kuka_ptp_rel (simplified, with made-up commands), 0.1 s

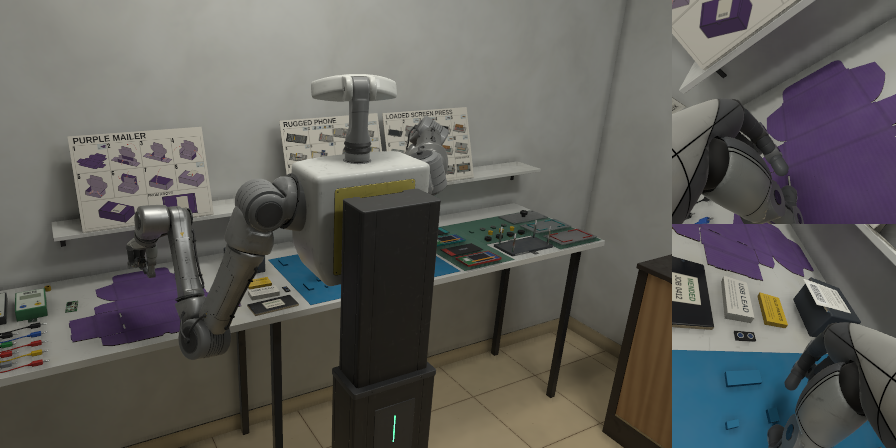R joints 86 57 -132 127 -10 -31 103, 465 -117 69, -1 0 -100, 64 77 -1, 24, tips 15 23 122, 17 79 123, 7 47 80, -11 44 72. L joints 5 20 21 136 19 -107 10, 456 461 154, 0 0 -100, -97 -24 0, 4, tips 17 -36 122, 19 -66 124, 7 -47 81, -11 -43 71. Torso joints 820. Base. Camera -1135 665 896, 83 -43 -35, -45 -89 2

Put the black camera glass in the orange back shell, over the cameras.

R: PTP_REL {A1 -0.49, A2 -3.63, A3 2.33, A4 1.18, A5 5.24, A6 -7.91, A7 3.26}
R: GRIP(24.1)
L: PTP_REL {A1 0.24, A2 0.17, A3 0.15, A4 0.08, A5 0.21, A6 -0.38, A7 0.09}
L: GRIP(4.4)
SET_torso({t1 -2.4})
